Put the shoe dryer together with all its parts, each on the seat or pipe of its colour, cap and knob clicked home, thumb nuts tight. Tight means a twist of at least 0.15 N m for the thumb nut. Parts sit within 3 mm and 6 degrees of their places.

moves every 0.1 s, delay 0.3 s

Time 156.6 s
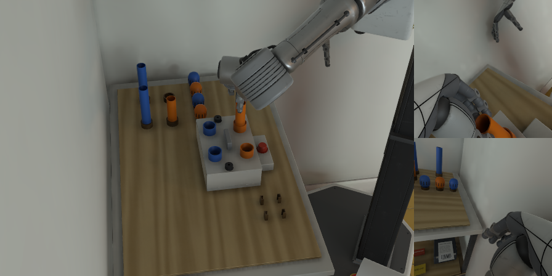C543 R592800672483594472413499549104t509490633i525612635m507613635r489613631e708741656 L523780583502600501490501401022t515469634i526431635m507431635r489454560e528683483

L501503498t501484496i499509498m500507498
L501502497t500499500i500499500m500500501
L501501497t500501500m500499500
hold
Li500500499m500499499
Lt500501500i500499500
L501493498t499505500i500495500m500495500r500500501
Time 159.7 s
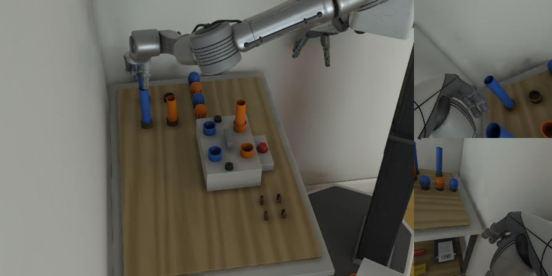C543 R592800672483594472413499549104t509490633i525612635m507613635r489613631e708740656 L446775608500600500544500410048t513481634i526417635m507417635r489457571e505688520

L502517498500500501500i500505500
L502515498t501496500i500505500m500504500
L501511498t501497500i500505500m500504500
L501508498t501497500i500505500m500504500
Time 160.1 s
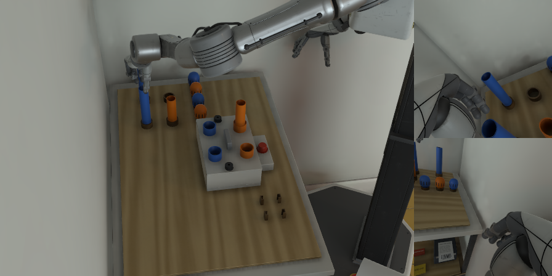C543 R592800672483594472413499549104t509490633i525612635m507613635r489613631e708740656 L446780608500600500544500410041t514478634i526421635m507420635r489457571e505690521

L501504499t501497500i500505500m500504500
Lt501497500i500505500m500504500
Lt501497500i500505500m500504500
Lt501496501i500506500m500504501
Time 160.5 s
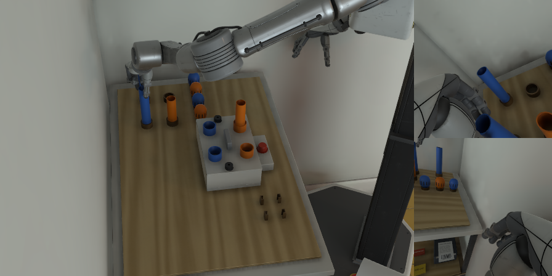C543 R592800672483594472413499549104t509490633i525612635m507613635r489613631e708740656 L447785608500600500544500410032t515474634i526427636m507425635r489457571e506694522

Lt500501500i500500499m500504500
Li500500499m500504500
L502495499m500505500
L502489499t501490498i499505499m500502499e496490503
